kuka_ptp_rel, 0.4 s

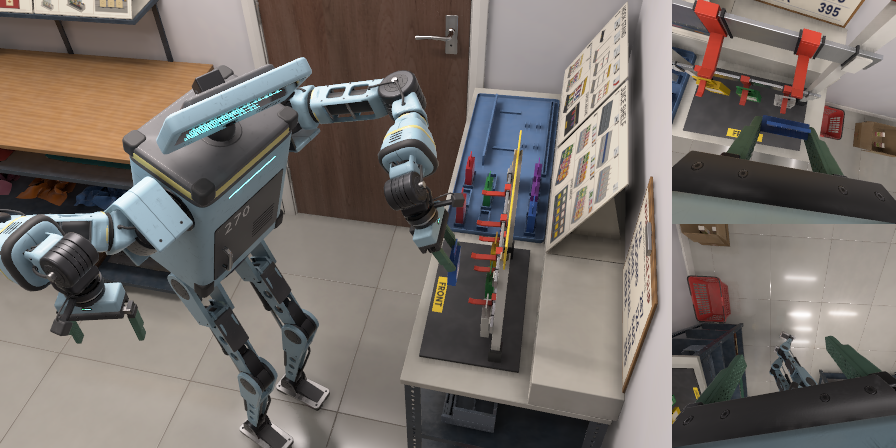R joints 60 128 -20 114 127 -103 62, 220 -508 434, 0 -1 -100, -82 -57 1, 110. L joints 126 20 -105 86 78 -80 87, 608 114 278, 46 16 -87, 34 -94 0, 58. Torso joints 473. Base. Camera 1097 -832 1448, -47 54 -70, 81 58 -10

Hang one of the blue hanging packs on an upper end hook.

R: PTP_REL {A1 0.06, A2 0.00, A3 -0.07, A4 0.00, A5 -0.02, A6 0.00, A7 -0.03}
L: PTP_REL {A1 -1.34, A2 -1.36, A3 0.18, A4 -4.64, A5 -0.32, A6 1.00, A7 -2.91}
L: GRIP(54.9)
